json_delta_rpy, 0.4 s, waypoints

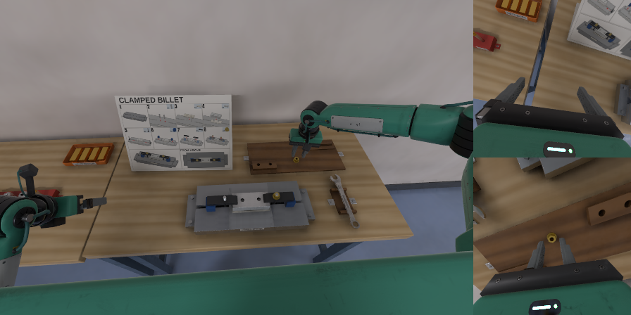R 625 -295 906, 1 1 -100, 18 98 1, 31. L 410 430 1003, 51 3 -86, 6 -100 0, 110. Base. Head -4 52. Camera 129 -5 1543, 61 -4 -79, -7 -100 0

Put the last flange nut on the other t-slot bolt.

{"right": {"position": {"x": 1.2, "y": -1.2, "z": -31.1}, "rotation": {"roll": -0.6, "pitch": -0.5, "yaw": 1.8}}, "left": {"position": {"x": -0.1, "y": 0.1, "z": 0.0}, "rotation": {"roll": -0.1, "pitch": 0.0, "yaw": 0.0}}, "base": {"forward": 0.1, "left": 0.1, "turn_left": 0.0}, "head": {"pan": 0.1, "tilt": 0.0}}
